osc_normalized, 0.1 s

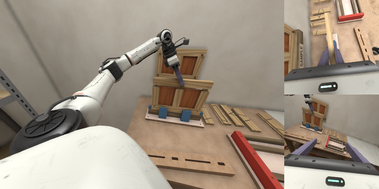R 375 -335 419, 65 66 -38, 75 -64 18, 128. L 590 374 299, 36 -35 -86, -70 -72 0, 22. Base. Head 57 33. Camera 118 75 543, 46 70 -55, 84 -55 0

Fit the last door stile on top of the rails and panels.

[0.000, 0.000, 0.000, 0.000, 0.000, 0.000, -1.00, -0.002, 0.001, -0.029, 0.004, 0.009, 0.000, 1.00, 0.000, 0.000, 0.000, 0.000, 0.000]
